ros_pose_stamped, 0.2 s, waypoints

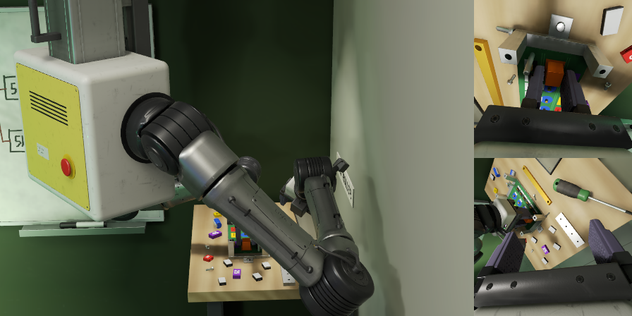R 445 -132 175, 38 53 -76, 33 -85 -42, 94. L 432 68 35, 1 1 -100, -80 61 0, 27. Base. Camera -656 -1280 884, 58 74 -34, 78 -63 -2
right_pose: {position: {x: 0.4453, y: -0.1321, z: 0.1754}, orientation: {x: -0.931, y: -0.110, z: -0.236, w: 0.256}}
right_gripper: {position: 0.0940}
left_pose: {position: {x: 0.4317, y: 0.0681, z: 0.0351}, orientation: {x: -0.444, y: 0.896, z: 0.002, w: 0.005}}
left_gripper: {position: 0.0267}
base: {forward: 0.0000, left: 0.0000, turn_left: 0.000}

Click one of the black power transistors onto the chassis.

right_pose: {position: {x: 0.4452, y: -0.1321, z: 0.1753}, orientation: {x: -0.931, y: -0.110, z: -0.236, w: 0.256}}
left_pose: {position: {x: 0.4317, y: 0.0681, z: 0.0371}, orientation: {x: -0.444, y: 0.896, z: 0.002, w: 0.006}}
left_gripper: {position: 0.0340}
base: {forward: 0.0001, left: -0.0001, turn_left: 0.000}
